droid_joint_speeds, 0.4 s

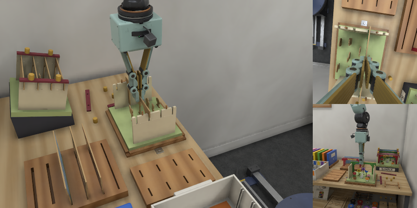R joints 33 48 104 0 27 57, 680 -415 147, 0 0 -100, 100 0 0, 1. Torso joints 237. Base. Camera 921 273 639, -32 -74 -59, -92 40 1

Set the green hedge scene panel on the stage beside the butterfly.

[0.00, 0.03, 0.00, 0.00, -0.03, 0.00, 1.00, 0.000, 0.000, 0.000, 0.000]
